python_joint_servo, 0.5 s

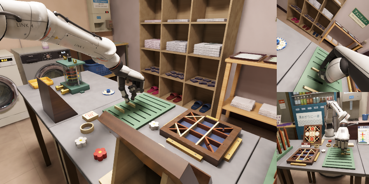R joints -23 26 87 -40 44 36, 733 240 54, 0 0 -100, 100 -10 0, 1, tips 21 50 177, 22 83 178, 9 62 105, -14 57 94, -30 55 84. Torso joints 303. Base. Camera 237 -324 416, 64 65 -40, 71 -71 -2
arm.servo_j([-0.408, 0.450, 1.510, -0.702, 0.764, 0.626])
arm.gripper.move(0.001)
arm.move_thumb(0.021, 0.050, 0.177)
arm.move_index(0.022, 0.083, 0.178)
arm.move_middle(0.009, 0.062, 0.105)
arm.move_ring(-0.014, 0.057, 0.094)
arm.move_little(-0.030, 0.055, 0.084)
torso.move(0.303)
base.move(0.000, 0.000, 0.000)

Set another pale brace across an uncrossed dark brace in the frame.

arm.servo_j([-0.402, 0.455, 1.526, -0.697, 0.727, 0.635])
arm.move_index(0.022, 0.084, 0.179)
arm.move_ring(-0.014, 0.057, 0.093)
